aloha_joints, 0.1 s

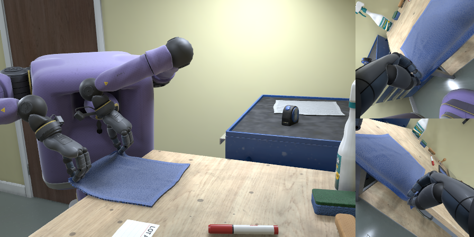R joints 89 45 -82 115 67 -59 28, 507 -111 40, 2 2 -100, 70 72 3, 0, tips 17 31 107, 26 46 107, 7 46 107. L joints 117 2 -106 115 98 -100 151, 355 37 42, -24 6 -97, -69 -71 13, 0, tips 16 -36 106, 26 -47 107, 7 -47 107. Torso joints 284. Camera 1356 -149 390, -90 35 -25, 36 93 -3
[2.050, 0.026, -1.846, 2.015, 1.710, -1.749, 2.627, 0.00, 0.016, -0.036, 0.106, 0.026, -0.047, 0.107, 0.007, -0.047, 0.107, 1.554, 0.784, -1.438, 2.009, 1.167, -1.023, 0.488, 0.00, 0.017, 0.031, 0.107, 0.026, 0.046, 0.107, 0.007, 0.046, 0.107, 0.284]

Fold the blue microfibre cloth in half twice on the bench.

[2.044, -0.011, -1.808, 2.007, 1.749, -1.748, 2.657, 0.00, 0.019, -0.054, 0.098, 0.026, -0.035, 0.101, 0.007, -0.040, 0.104, 1.553, 0.853, -1.426, 2.080, 1.185, -1.032, 0.487, 0.00, 0.019, 0.054, 0.098, 0.026, 0.033, 0.100, 0.007, 0.038, 0.103, 0.285]
